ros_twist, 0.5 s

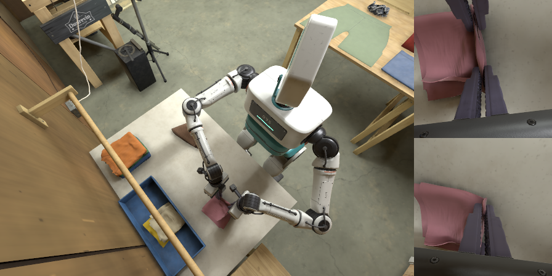R 477 77 19, 8 24 -97, -98 -17 -12, 6. L 463 159 21, 16 -19 -97, -98 -16 -13, 7. Base. Camera 611 214 1152, -24 -35 -91, -78 62 -4

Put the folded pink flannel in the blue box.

right_twist: {linear: {x: 0.014, y: 0.001, z: 0.054}, angular: {x: 0.02, y: -0.15, z: -0.03}}
right_gripper: {position: 0.001}
left_twist: {linear: {x: 0.015, y: 0.001, z: 0.052}, angular: {x: 0.02, y: -0.15, z: -0.02}}
left_gripper: {position: 0.001}
cmd_vel: {linear: {x: 0.000, y: 0.000}, angular: {z: 0.000}}
